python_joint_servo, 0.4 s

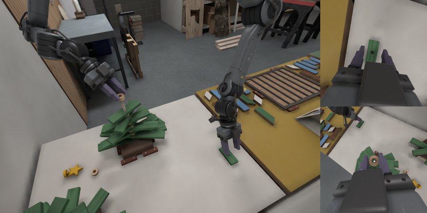R joints 11 37 -55 124 -47 -36 39, 259 34 347, 10 69 -72, 99 -14 0, 31. L joints -30 46 -30 79 14 -29 85, 201 509 66, 37 33 -87, 67 -74 0, 52. Torso joints 682. Base. Camera 610 333 696, -66 -26 -70, -31 95 -6
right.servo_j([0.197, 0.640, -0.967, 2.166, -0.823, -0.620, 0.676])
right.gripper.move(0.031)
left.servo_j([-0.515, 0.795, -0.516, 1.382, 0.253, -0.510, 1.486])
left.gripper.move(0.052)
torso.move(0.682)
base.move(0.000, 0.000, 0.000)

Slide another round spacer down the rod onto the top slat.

right.servo_j([0.183, 0.640, -0.972, 2.144, -0.794, -0.612, 0.637])
right.gripper.move(0.000)
